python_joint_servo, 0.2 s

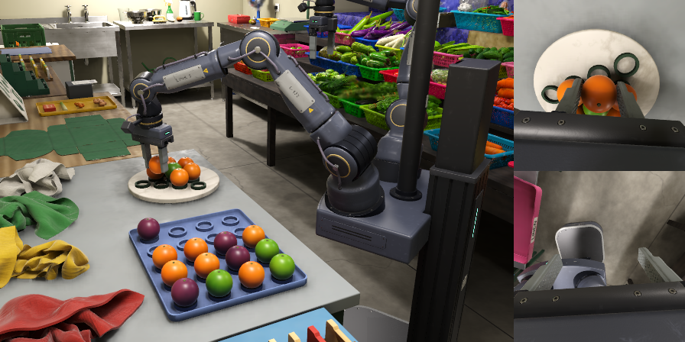R joints -2 6 19 77 -21 104 17, 385 -225 330, 0 0 -100, 0 -100 0, 110. L joints -3 42 -43 65 15 74 60, 540 412 84, 0 -9 -100, 100 4 0, 48. Torso joints 462. Base. Camera -442 1309 586, 54 -76 -37, -81 -58 0
right.servo_j([-0.039, 0.098, 0.330, 1.352, -0.368, 1.812, 0.303])
right.gripper.move(0.110)
left.servo_j([-0.058, 0.725, -0.752, 1.133, 0.253, 1.296, 1.041])
left.gripper.move(0.048)
torso.move(0.462)
base.move(0.000, 0.000, 0.000)

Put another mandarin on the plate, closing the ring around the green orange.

left.servo_j([-0.051, 0.740, -0.743, 1.155, 0.258, 1.263, 1.029])
left.gripper.move(0.045)
